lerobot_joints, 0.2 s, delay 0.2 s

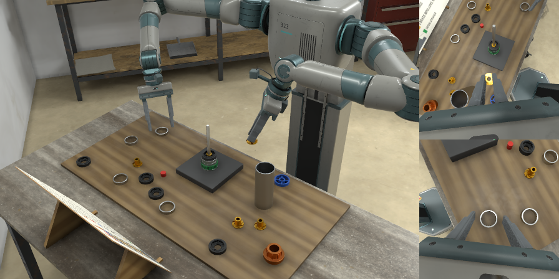R joints 99 76 -121 121 -95 48 -12, 503 -366 946, 22 32 -92, 82 -57 0, 77. L joints 96 43 -90 128 -95 70 28, 519 85 1103, 20 -33 -92, -86 -51 0, 18. Torso joints 787. Base. Camera 1461 748 1913, -60 -54 -58, -65 76 -4
{"right_j1.pos": 99.1, "right_j2.pos": 76.4, "right_j3.pos": -120.9, "right_j4.pos": 120.7, "right_j5.pos": -94.6, "right_j6.pos": 47.5, "right_j7.pos": -12.4, "right_grip.pos": 60, "left_j1.pos": 95.7, "left_j2.pos": 42.6, "left_j3.pos": -89.8, "left_j4.pos": 128.3, "left_j5.pos": -95.1, "left_j6.pos": 70.1, "left_j7.pos": 28.4, "left_grip.pos": 14, "t1.pos": 786.9, "forward.pos": 0.0, "left.pos": 0.0, "turn_left.pos": 0.0}

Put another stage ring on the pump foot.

{"right_j1.pos": 99.0, "right_j2.pos": 76.4, "right_j3.pos": -120.9, "right_j4.pos": 120.7, "right_j5.pos": -94.7, "right_j6.pos": 47.4, "right_j7.pos": -12.4, "right_grip.pos": 60, "left_j1.pos": 99.1, "left_j2.pos": 26.6, "left_j3.pos": -88.8, "left_j4.pos": 117.0, "left_j5.pos": -94.1, "left_j6.pos": 72.0, "left_j7.pos": 36.1, "left_grip.pos": 7, "t1.pos": 787.7, "forward.pos": 0.2, "left.pos": -0.2, "turn_left.pos": 0.0}
